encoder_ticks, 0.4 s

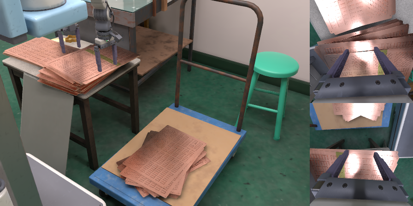R joints -25 88 70 0 22 -57, 705 16 606, 0 0 -100, -99 13 0, 80. L joints 13 89 68 0 23 -111, 742 292 606, 0 0 -100, 99 -14 0, 80. Torso joints 733. Camera -215 -891 1284, 67 47 -57, 57 -82 0
1760,3054,2842,2044,2296,1403,80,2196,3061,2822,2045,2311,789,80,733

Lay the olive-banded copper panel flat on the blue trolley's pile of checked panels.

1760,3064,2829,2044,2300,1402,80,2194,3070,2810,2045,2315,791,80,734
